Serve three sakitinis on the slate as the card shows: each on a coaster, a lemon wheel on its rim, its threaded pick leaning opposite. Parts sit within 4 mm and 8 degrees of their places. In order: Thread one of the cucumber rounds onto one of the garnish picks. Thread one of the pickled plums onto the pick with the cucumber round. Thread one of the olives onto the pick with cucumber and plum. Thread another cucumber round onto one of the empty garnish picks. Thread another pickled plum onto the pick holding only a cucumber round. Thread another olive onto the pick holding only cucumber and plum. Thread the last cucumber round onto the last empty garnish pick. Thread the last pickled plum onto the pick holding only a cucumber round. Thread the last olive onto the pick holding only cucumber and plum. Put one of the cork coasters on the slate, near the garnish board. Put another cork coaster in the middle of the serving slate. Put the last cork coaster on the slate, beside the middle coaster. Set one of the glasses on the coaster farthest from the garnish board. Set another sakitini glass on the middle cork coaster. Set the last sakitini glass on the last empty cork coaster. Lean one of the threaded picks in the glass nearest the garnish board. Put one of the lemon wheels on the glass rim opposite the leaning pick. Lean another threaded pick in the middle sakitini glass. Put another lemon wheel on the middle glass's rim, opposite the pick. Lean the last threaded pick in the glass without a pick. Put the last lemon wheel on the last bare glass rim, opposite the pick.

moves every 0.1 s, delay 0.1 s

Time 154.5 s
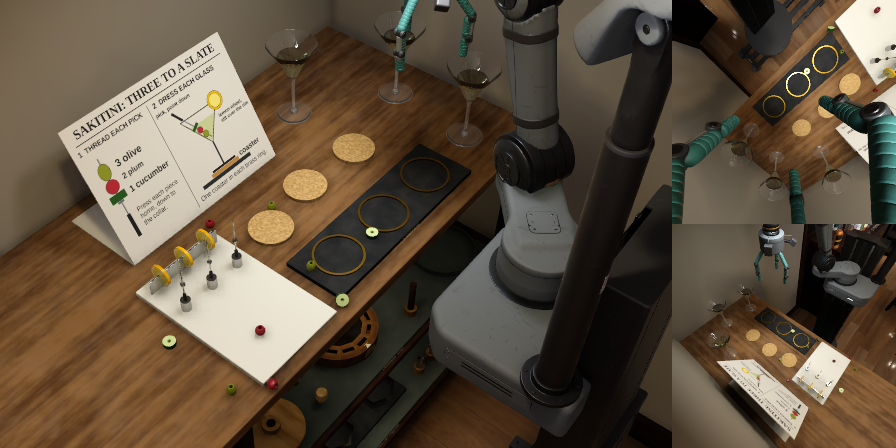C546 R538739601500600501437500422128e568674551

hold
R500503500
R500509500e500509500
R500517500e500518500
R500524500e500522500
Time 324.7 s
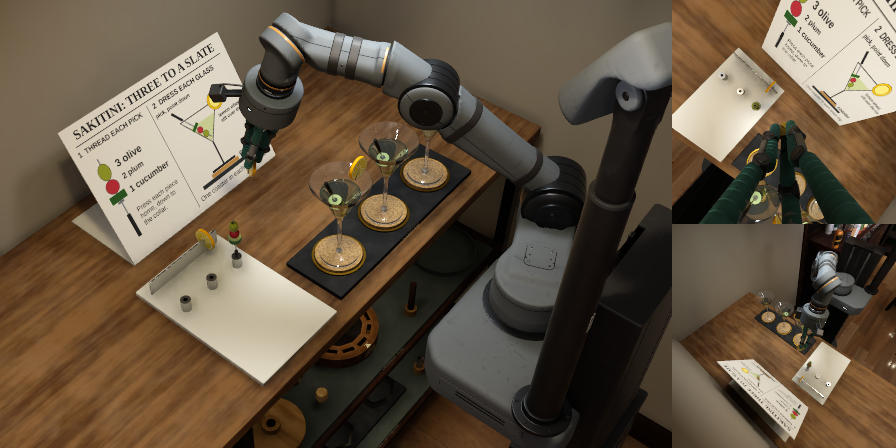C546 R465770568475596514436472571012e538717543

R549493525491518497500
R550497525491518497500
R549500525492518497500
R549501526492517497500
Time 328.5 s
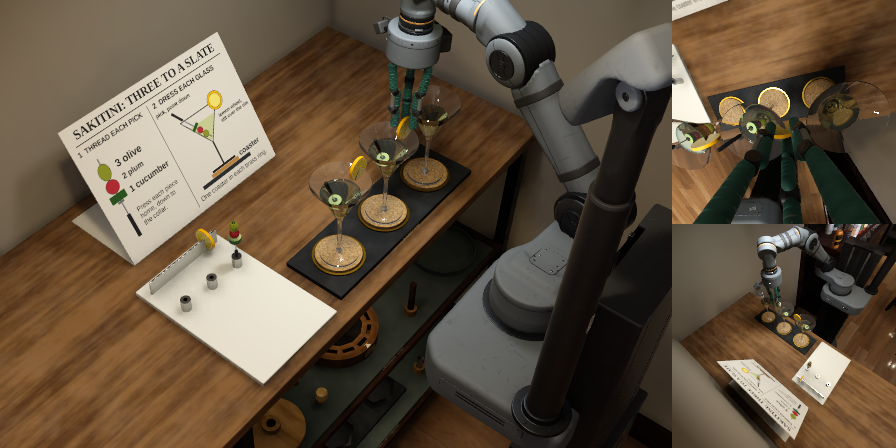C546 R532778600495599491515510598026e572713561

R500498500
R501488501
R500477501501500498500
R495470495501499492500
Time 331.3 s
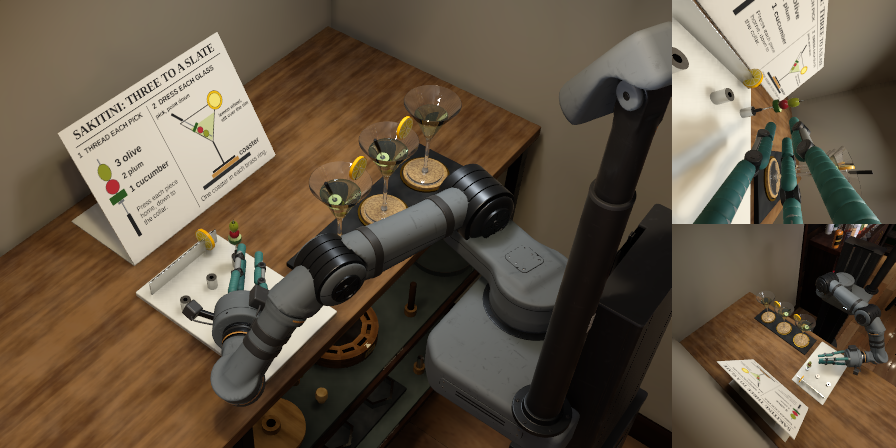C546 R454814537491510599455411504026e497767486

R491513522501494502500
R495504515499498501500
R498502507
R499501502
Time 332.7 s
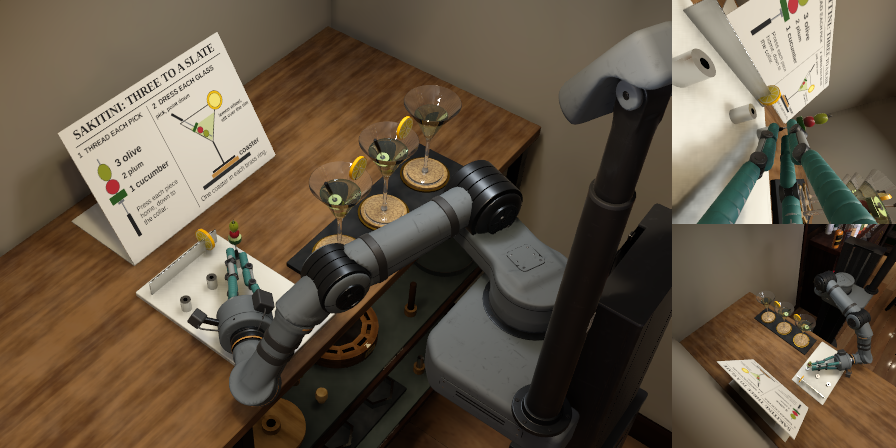C546 R450820544481507598457410498017e499771491

R501500508501500500500
R499500510
R497501512e504504511
R497501513e504504511
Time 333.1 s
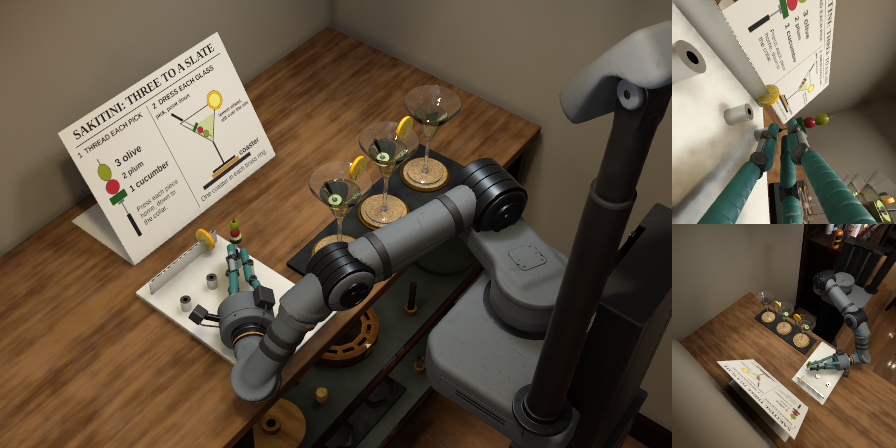C546 R450820548481506598457410497017e500773495

R499500510e503502508
R499500504e502501504
hold
hold
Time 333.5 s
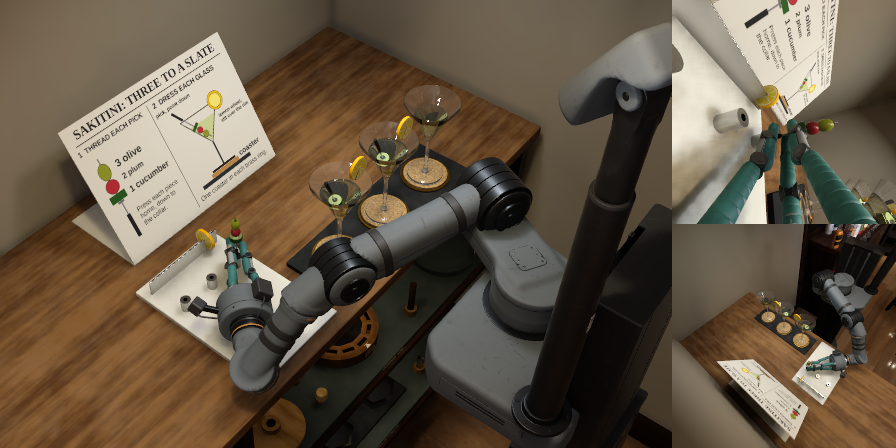C546 R450820551481506598458410497017e501774497

hold
hold
R500500500500500500492
hold
hold
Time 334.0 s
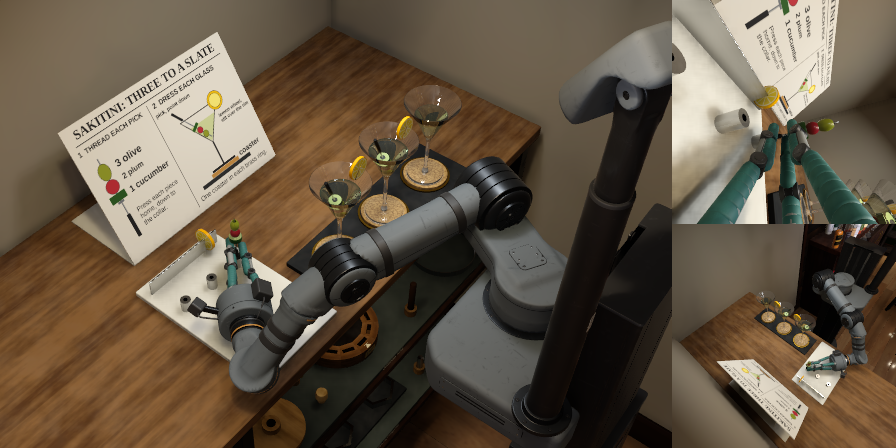C546 R450820551481506598458410497015e501774497

hold
R500494500
R500483500e507491503
R501474502499499498500e516484507
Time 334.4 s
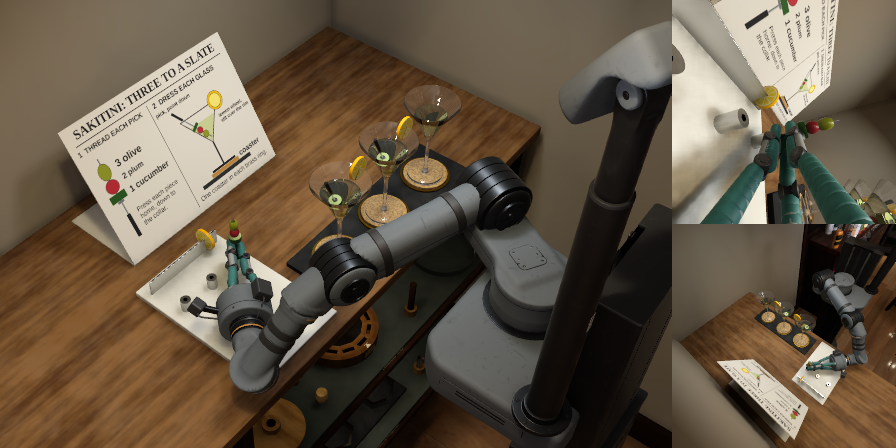C546 R449818551481506598457410497010e502772498

R504468506498499495500e519478510
R509469517495499487500
R516475531489498477500
R523481541483498473500
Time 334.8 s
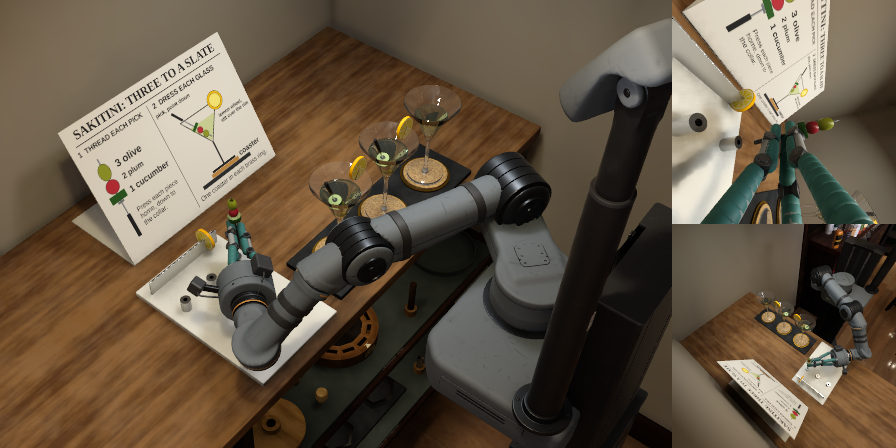C546 R452806556480515597445417501010e512756505

R526481544480499476500
R525482544479501482500
R524483543479503487500
R525482543479506491500
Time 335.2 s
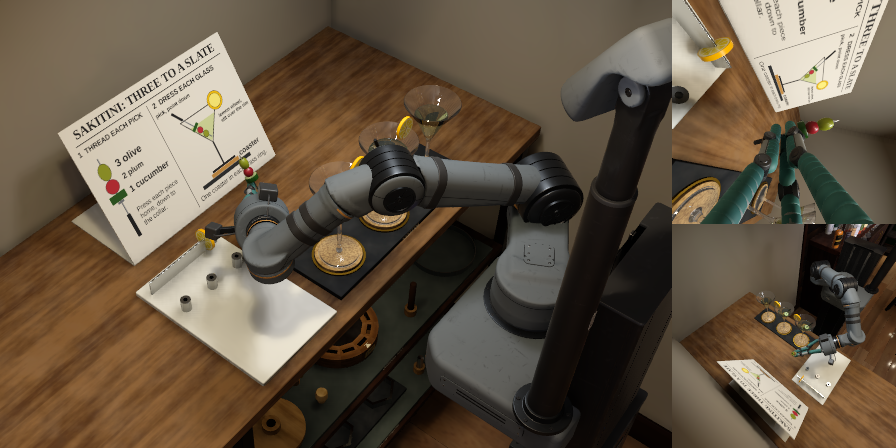C546 R463797575489547587421442521010e523732521

R525482543480509495500
R526481542481511499500
R528481540481515501500
R533480536481519503500
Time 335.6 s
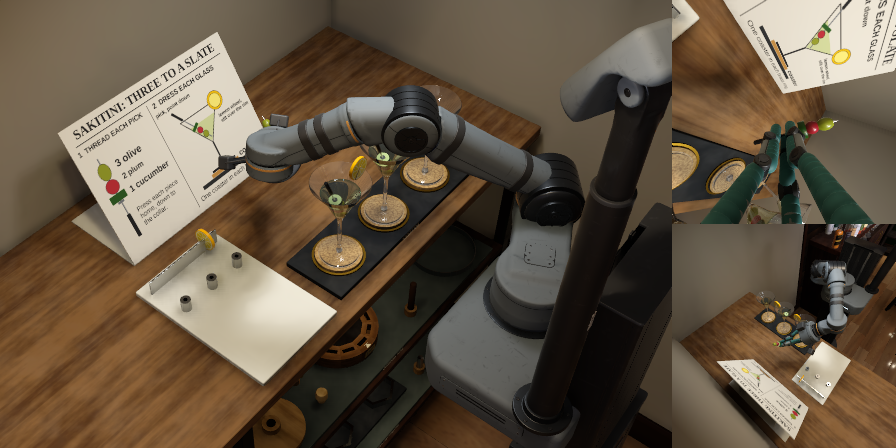C546 R474789594503571570423457547010e528720539

R538480531480523505500
R543479523479525506500
R546479516478527508500
R548480509476529510500
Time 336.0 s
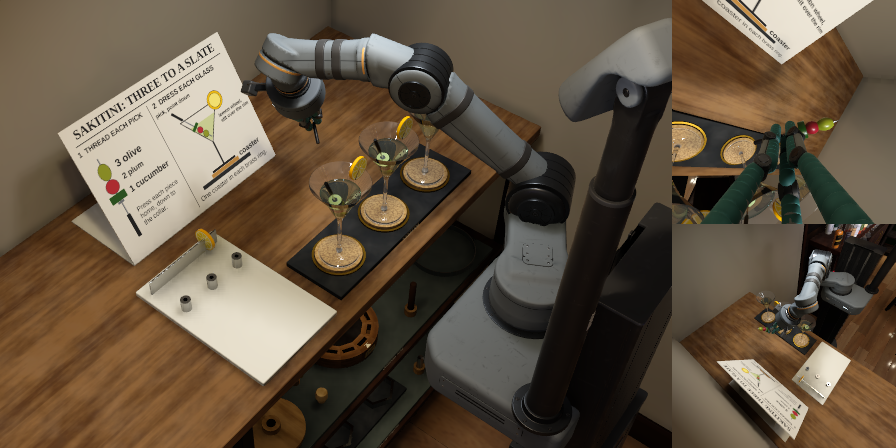C546 R491780606516590541449472581009e535713555

R549481504473530511500
R548481502472529514500e534497539
R545482501471528517500
R543482501471526520500
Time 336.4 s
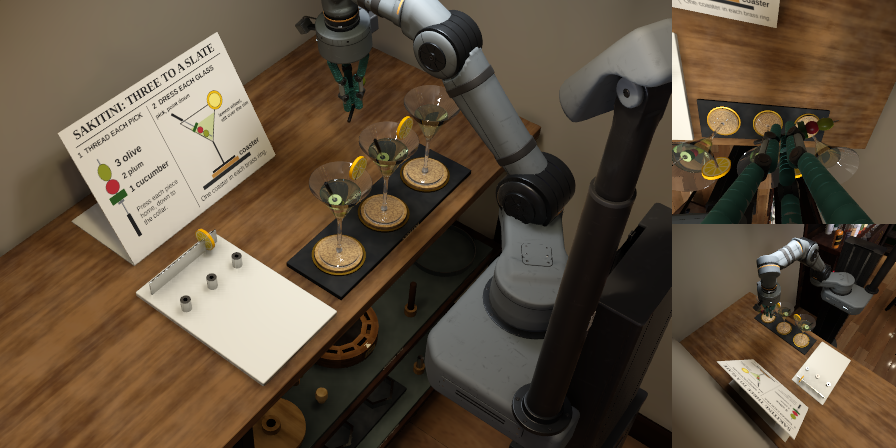C546 R512772608505600496491504600009e550711571

R539482501471524523500
R536483502472522526500
R534483502473521529500
R534486503475519531500
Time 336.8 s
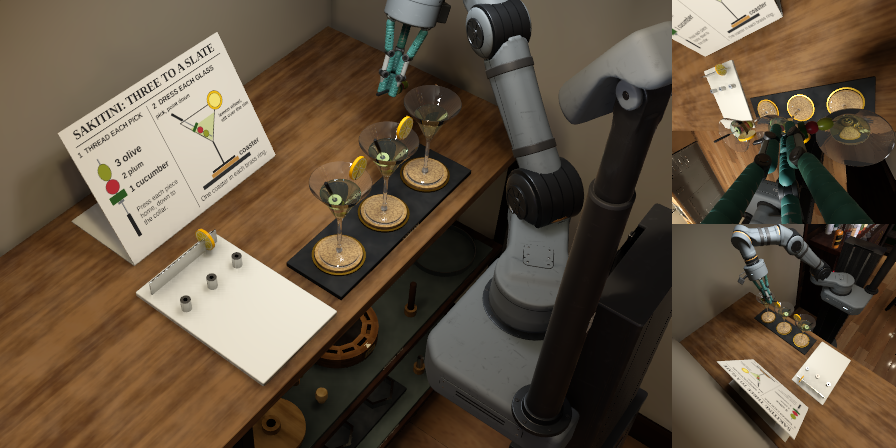C546 R528764608462584462514546588009e576713582

R533491504477518532500
R527503505481514528500
R519520505488509519500
R510528505494505509500e519520509
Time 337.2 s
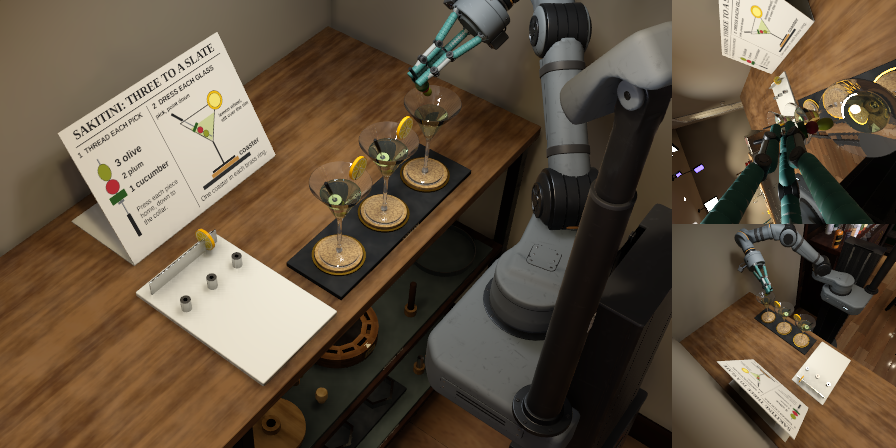C546 R541762610423546455505574567009e598720586

R504527503
R502519501500500500500
R501510500
R501504500
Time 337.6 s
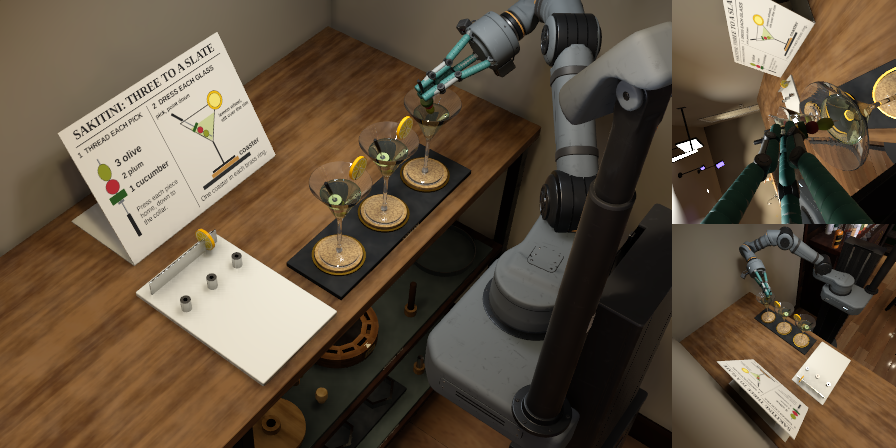C546 R542772612420540456502576565009e600725588

R501502500
hold
hold
hold
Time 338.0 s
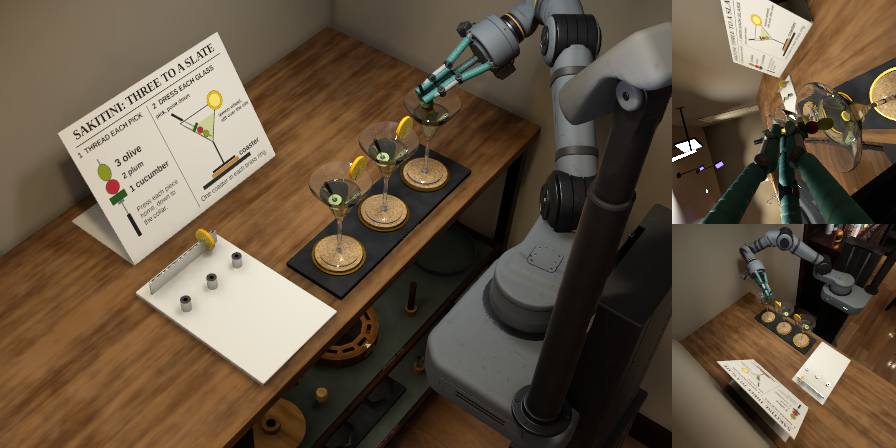C546 R543773612420541456503576565009e600725588

hold
R499508500500500499500
R499515501500500498500
R500516501
R501515501501500499500
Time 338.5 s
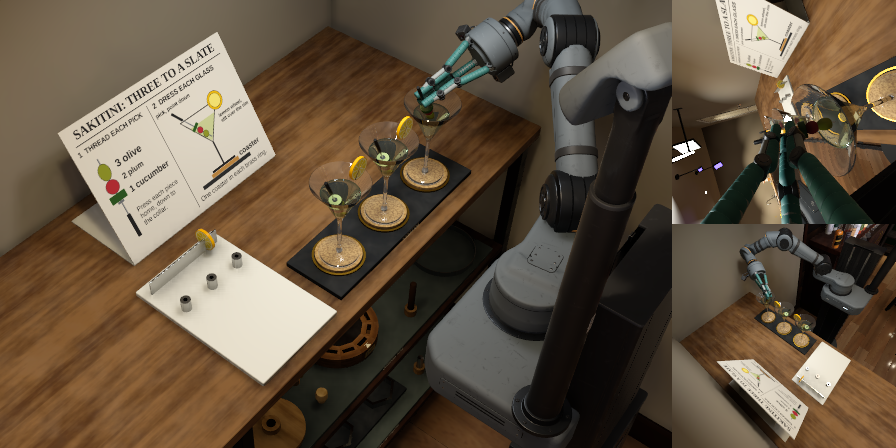C546 R542777612421542456504576565009e600726589

R501513500
R500510500
hold
hold
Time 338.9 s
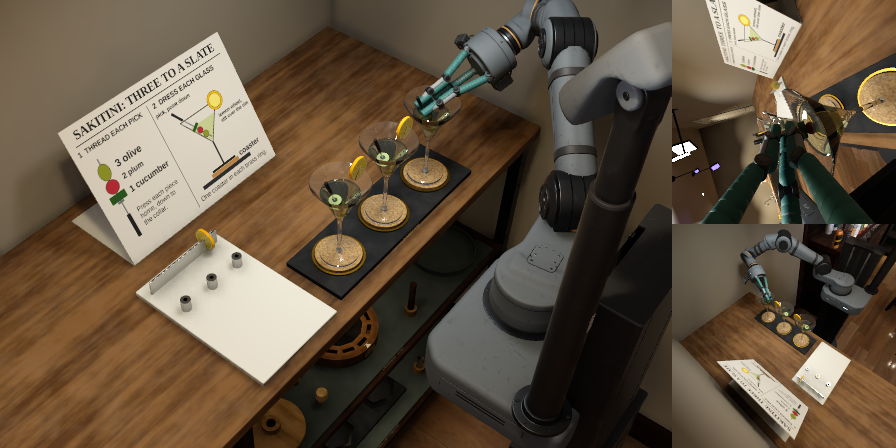C546 R543782612421543456504576565009e600728590

R500500500
hold
R500500500500500500510
hold
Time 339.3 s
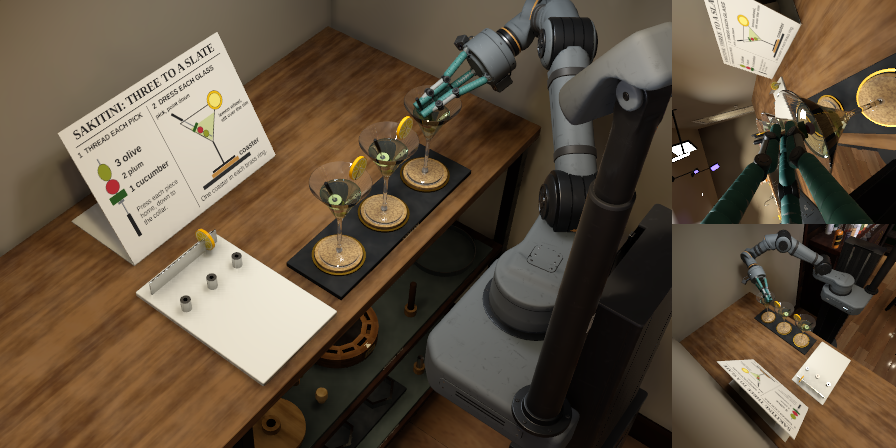C546 R543782612421543456504576565009e600728590

hold
hold
hold
hold
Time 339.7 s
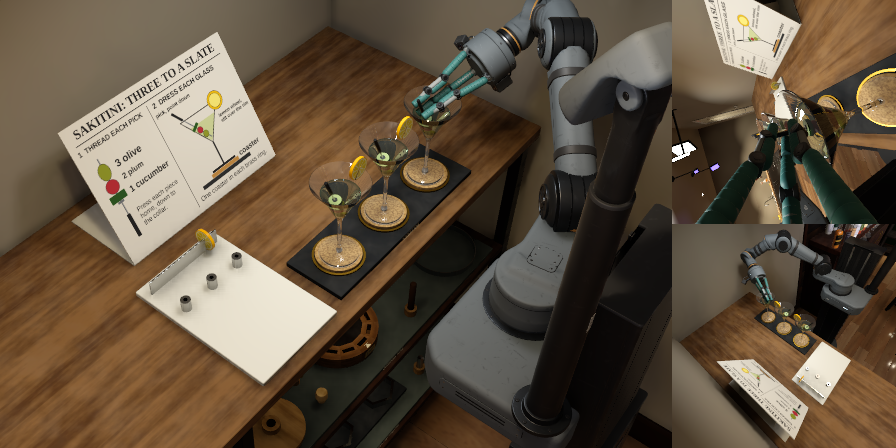C546 R543782612421543456504575565020e600728590

hold
R505497503
R510494506
R516490509
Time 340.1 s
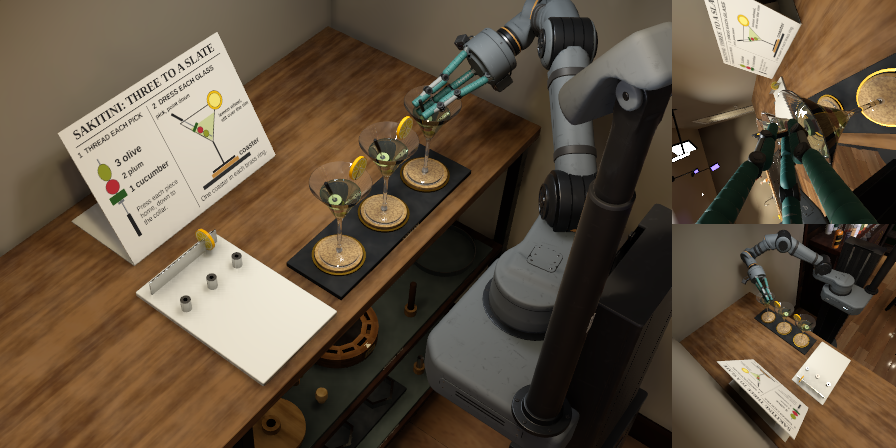C546 R544781613421543456505575565020e601728591

R517485510
R512472507500499499500
R501462501501497497500
R481469488504490492500
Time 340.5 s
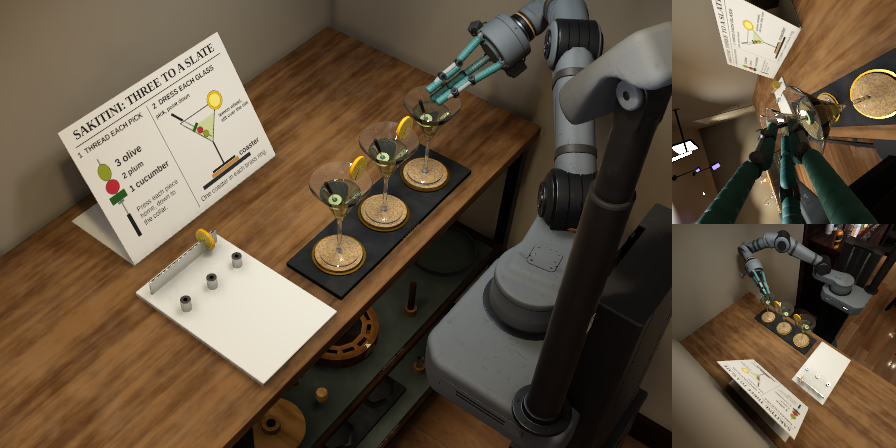C546 R550771616422544456505575566020e602728591

R463484477507484487500
R452495472509480486500e448487495
R452501472510480486500
R455502472511480486500
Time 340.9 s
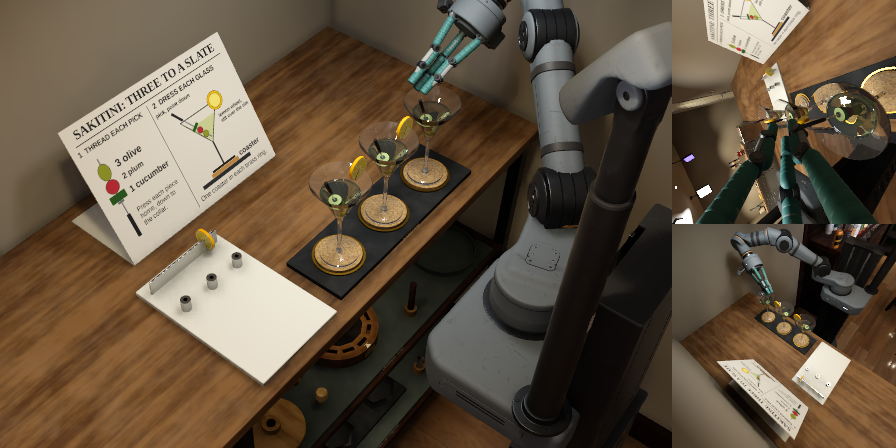C546 R534765607443562446502566575020e582721588

R456502473513480487500
R454502473514480489500
R454501473514481490500
R455501474515481491500
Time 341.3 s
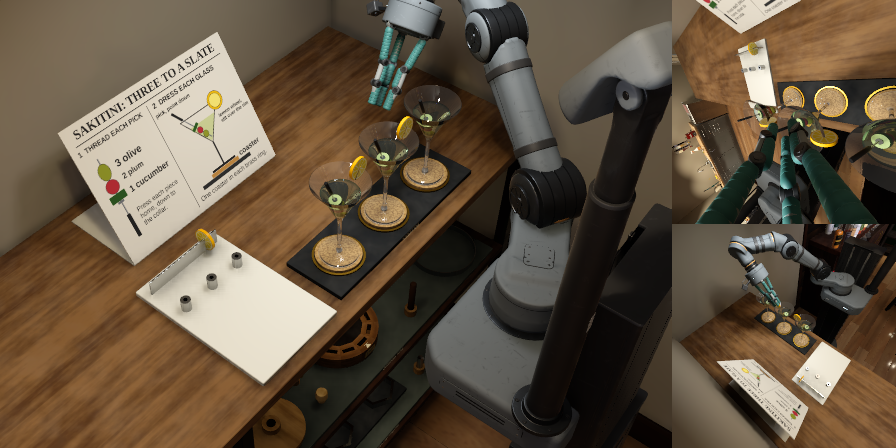C546 R515766595473581448489551585020e557716581

R455501475516481493500e449497476
R454501475517480495500
R454501476517480496500
R453501476517481497500
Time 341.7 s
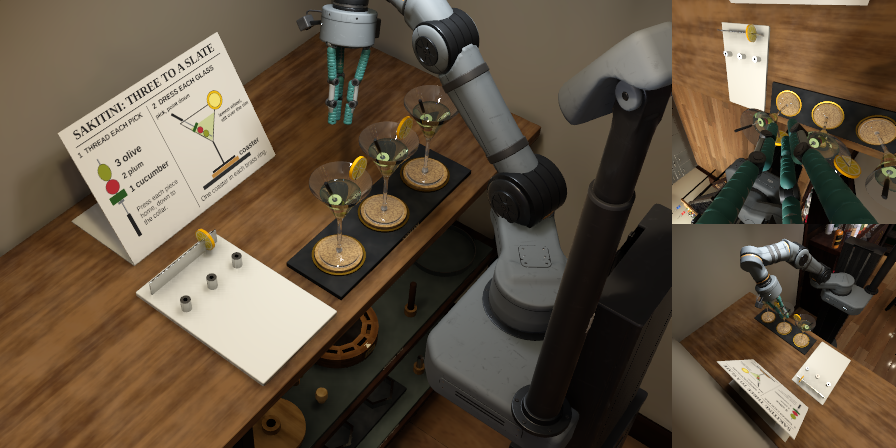C546 R495766585495593465468532589020e536715569

R453502476517481498500
R455509477517479500500
R458519479518479502500e476512469
R462530482517479504500e487520472
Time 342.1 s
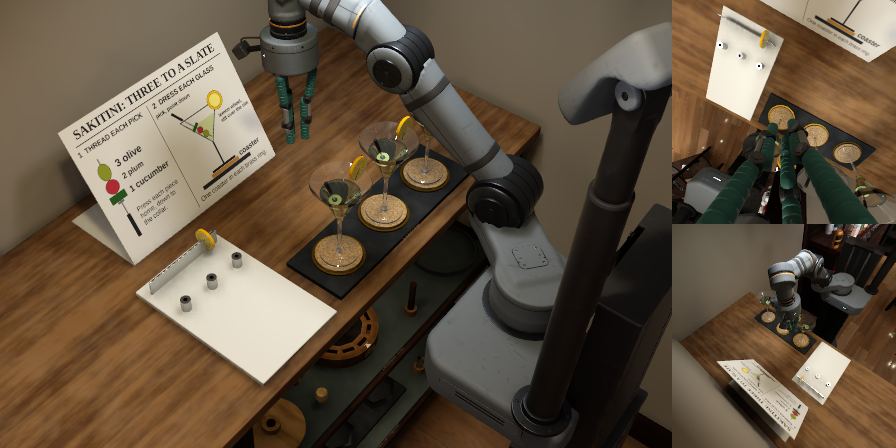C546 R475769574504599490442511581020e520717555

R467537485516479505500e495525474
R468541486515479507500
R467541485514479508500
R468541484513479509500
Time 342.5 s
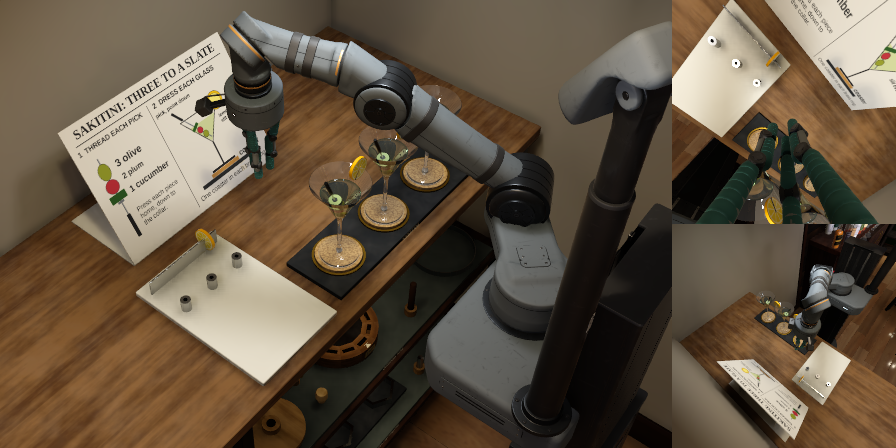C546 R460785568497599514420489559020e518728544

R468542484513478510500
R468542484511478511500
R469540484510479512500
R475532488507483510500
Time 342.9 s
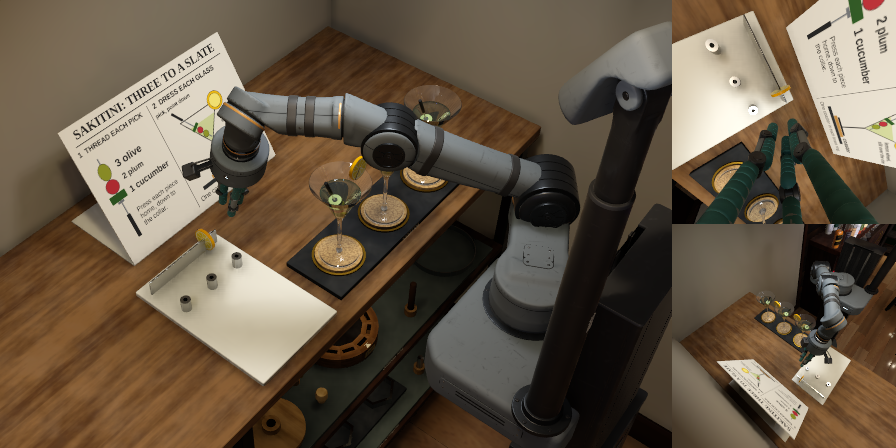C546 R445802560477593528409469526020e522742534

R483523491504487507500e509525493
R491513497502493505500
R497507500501497502500
R499501500500499501500
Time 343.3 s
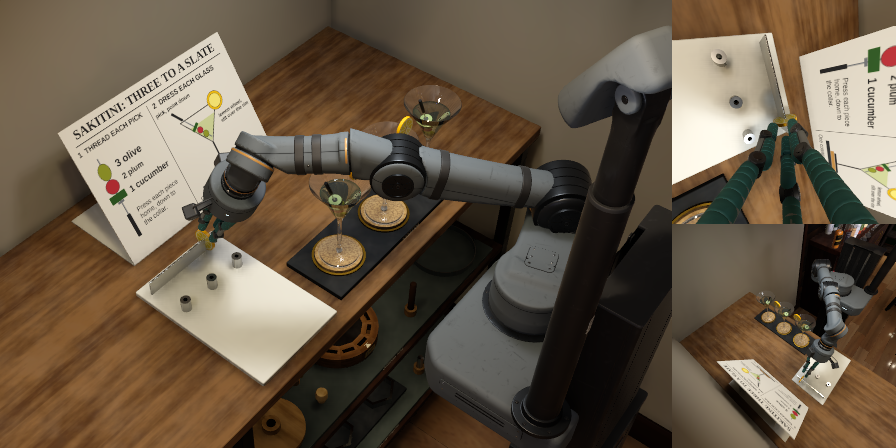C546 R439811557464588530409460509020e524749532

hold
hold
hold
hold
R498507503500500500509
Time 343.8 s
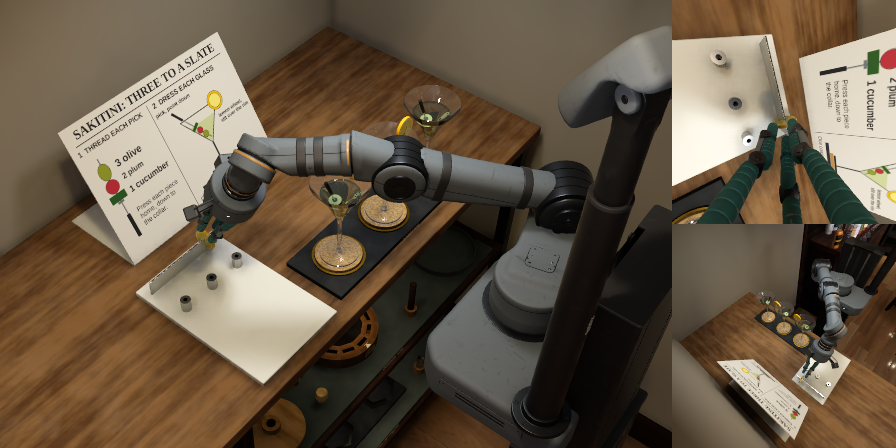C546 R439811557464588529409459509020e524749532

R496513506
R494517507
R494517506
R494514504500500501500
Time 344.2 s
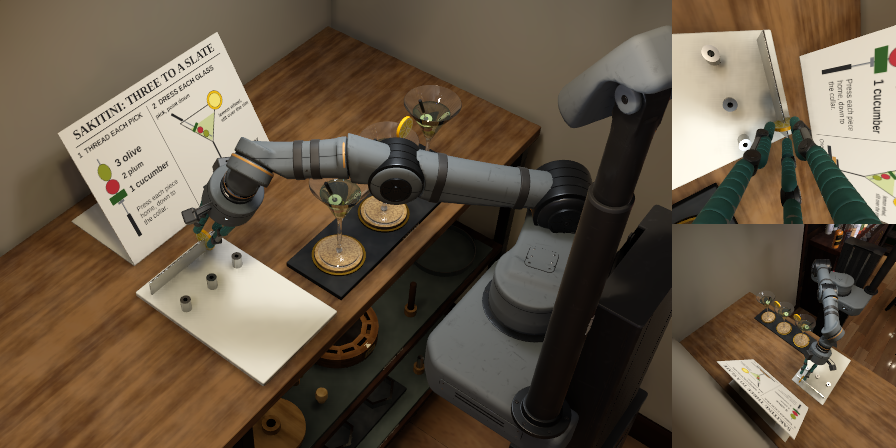C546 R437817559464588529409460509029e522753534

R496509503
R498504502
hold
hold
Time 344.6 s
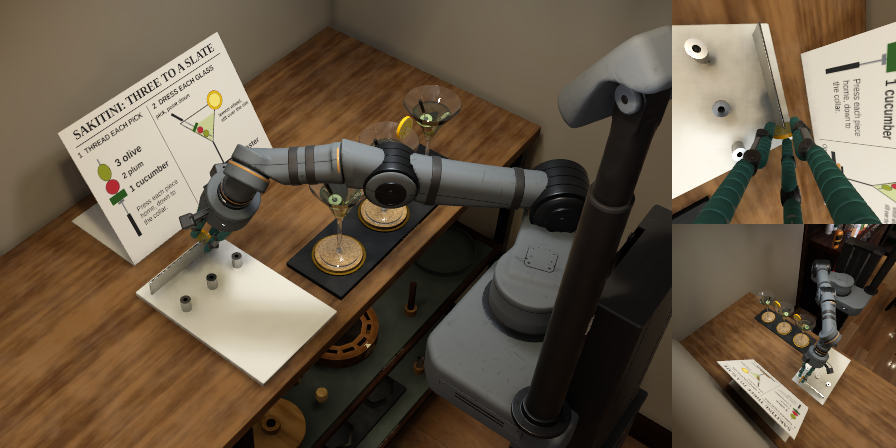C546 R435820560463588529409459509029e521755534

hold
R500501500500500500481
hold
R500500500
hold
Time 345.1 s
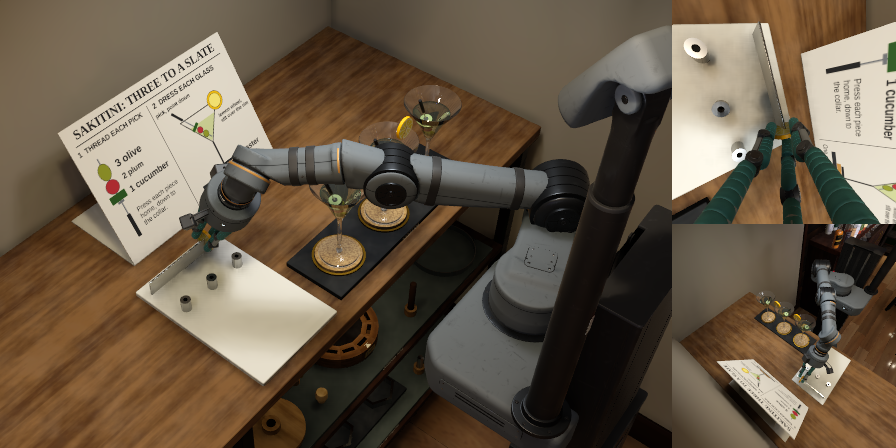C546 R435820560463588529409459509017e521755534

hold
hold
R500494500500500500497
R500482500500500500497
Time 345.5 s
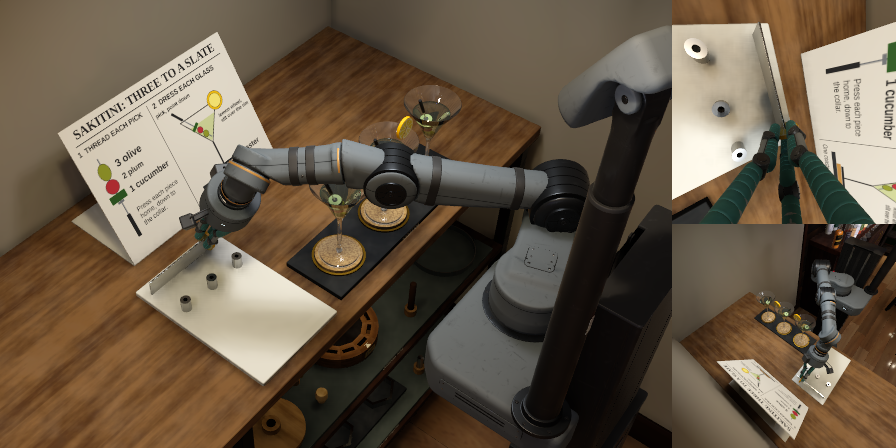C546 R435820560463588529409459509012e521755534

R502471501499501500497
R505465503498502500500
R514463508496505500500
R525462515494510501500
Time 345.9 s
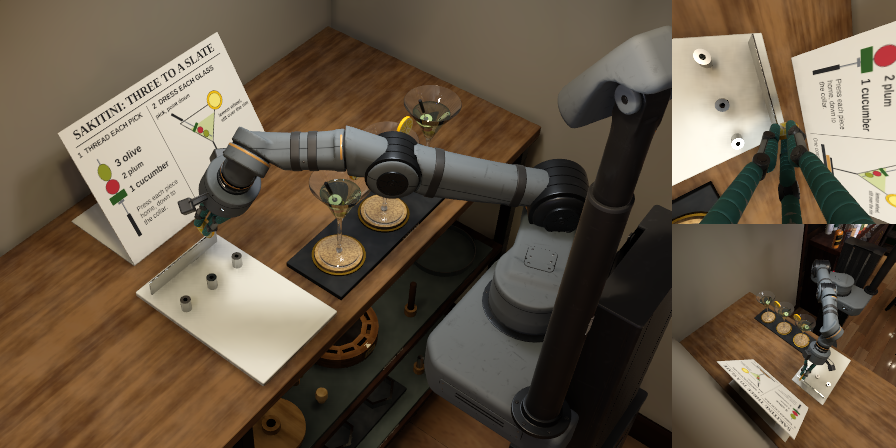C546 R437807561463589528410459512012e523745536

R534461520492513501500
R537461522490514500500
R536462521490514500500
R536463522491515499500e519475515
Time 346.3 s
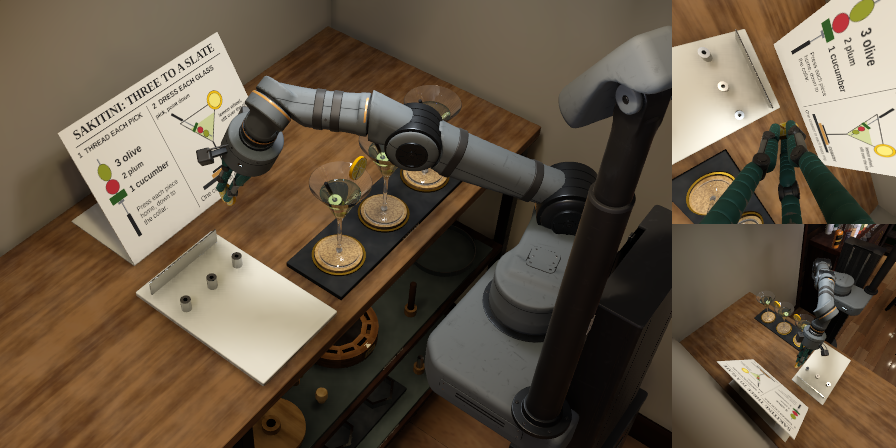C546 R451790569467591524415460533012e533733541

R538464522491516499500e519477515
R540466523490516499500e520478517
R542470525491516499500
R544476527491516498500
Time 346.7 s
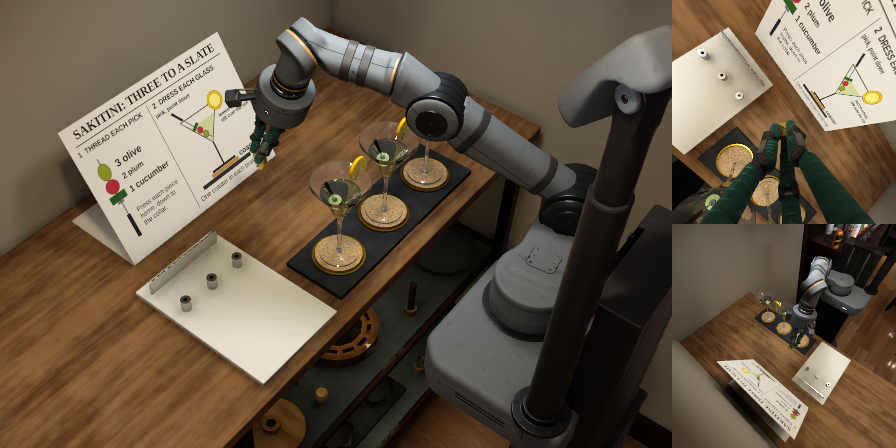C546 R468775579471594518425466557012e542724548

R546483528491517498500
R548490529491517498500
R550495529492516498500
R550498529492516498500
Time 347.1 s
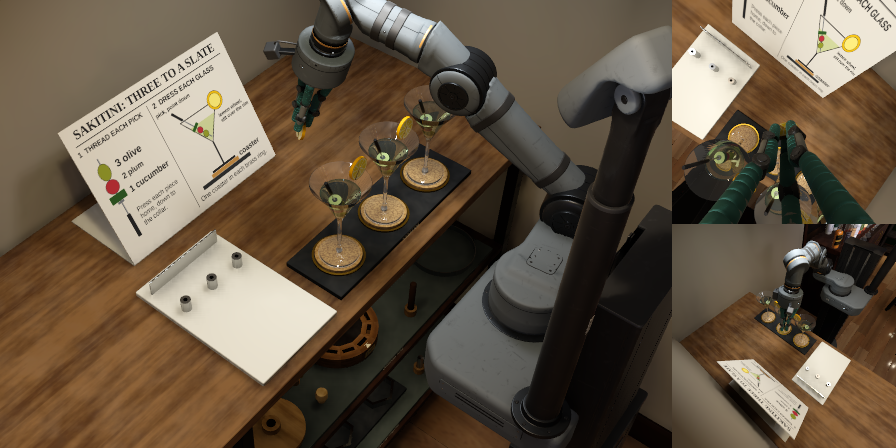C546 R488768591477596512441476577012e554718555

R550500529492516497500e523498518
R549500530493515497500e521500519
R548501530493515497500
R549501529493516497500
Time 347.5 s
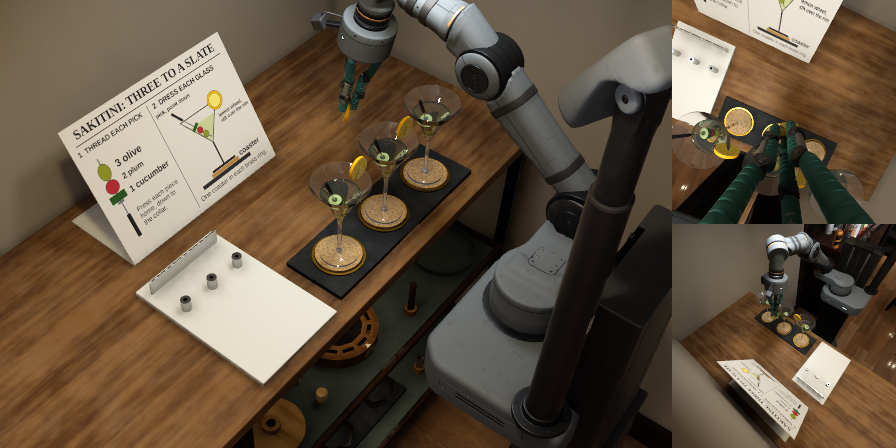C546 R509768604481598506460487591012e564717563

R549501529494516497500
R549500529494515496500
R549500529494515496500
R548501529494516496500
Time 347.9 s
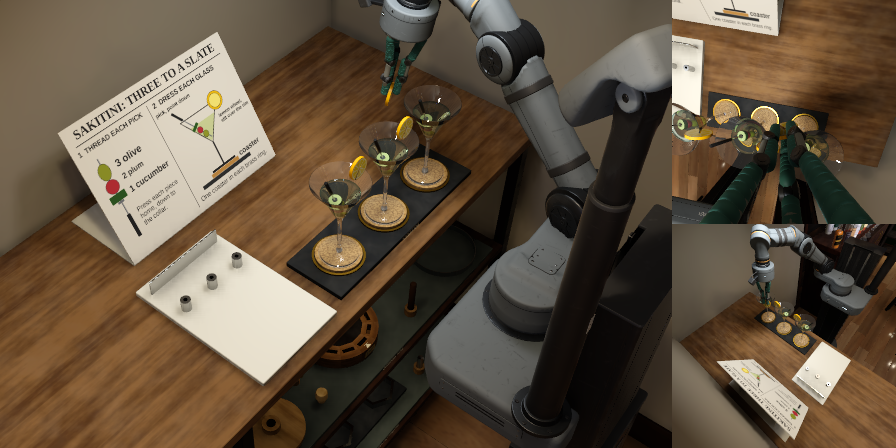C546 R531768616486599500482498598012e572716572

R549501529495516495500
R548500529495516495500e507505527
R542500526496514496500e505507526
R532501520497510496500
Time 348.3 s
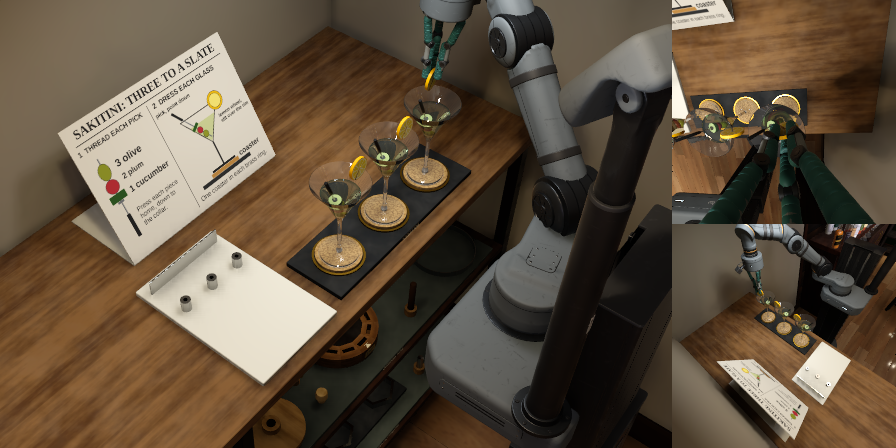C546 R552768628491599494506507600012e576717582

R520500512498506497500
R509500506499503498500
R503500502
R501500501
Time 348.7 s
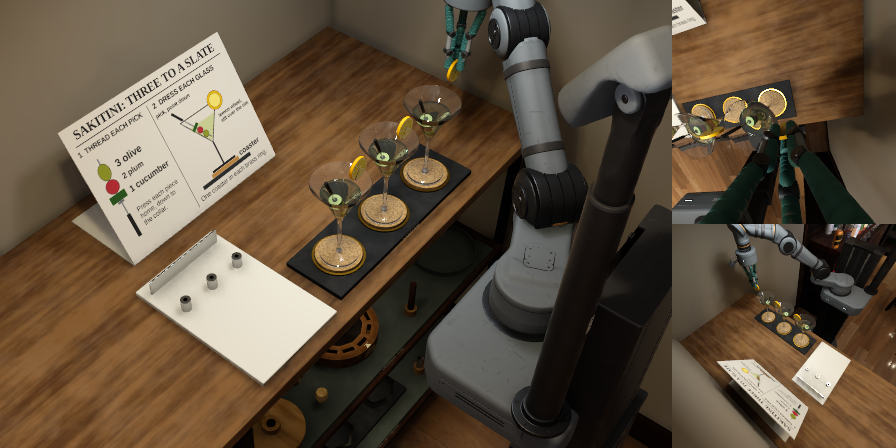C546 R559768633493599491515510598012e576718586

hold
hold
hold
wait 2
R498506498500500499500
